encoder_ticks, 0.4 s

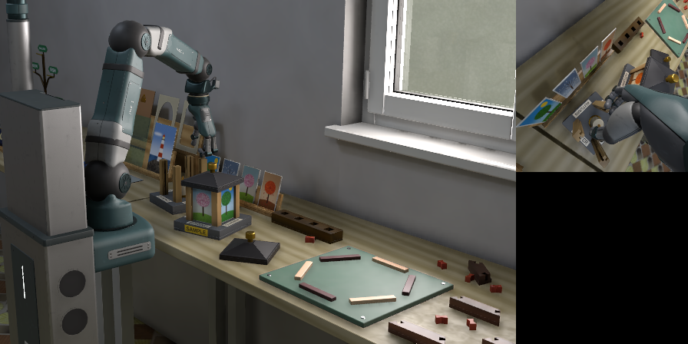R joints -27 15 99 67 117, 484 247 174, -1 60 -80, 0 -80 -60, 29, tips 15 31 125, 24 74 97, 5 77 103. Torso joints 496. Base. Camera -761 -1630 710, 60 76 -26, 79 -62 1
1735,2216,3174,2805,3381,29,15,31,125,24,74,97,5,77,103,496,0,0,2048

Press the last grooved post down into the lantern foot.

1732,2236,3180,2780,3384,29,15,31,125,23,75,97,5,77,103,495,0,0,2048
